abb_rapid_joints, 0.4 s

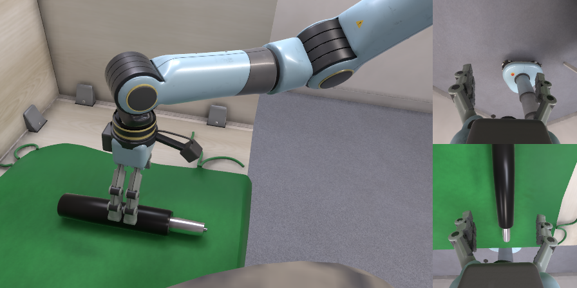R joints 23 32 69 27 -92 34, 481 -508 103, 4 -5 -100, -71 -71 1, 104. L joints 26 0 89 0 -114 0, 501 241 170, 0 0 -100, 0 -100 0, 104. Torso joints 539. Camera 652 -102 601, -49 -57 -66, -80 59 8
T_ROB_R: MoveAbsJ [22.9,31.8,69.4,26.8,-91.5,34.0], vmax, fine, tool0;
T_ROB_R: g_MoveTo 104.0;
T_ROB_L: MoveAbsJ [26.4,0.0,88.7,0.0,-114.4,0.0], vmax, fine, tool0;
T_ROB_L: g_MoveTo 104.0;
Set_torso [539.3];

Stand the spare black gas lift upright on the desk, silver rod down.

T_ROB_R: MoveAbsJ [28.3,29.4,54.0,23.9,-82.3,28.7], vmax, fine, tool0;
T_ROB_R: g_MoveTo 83.0;
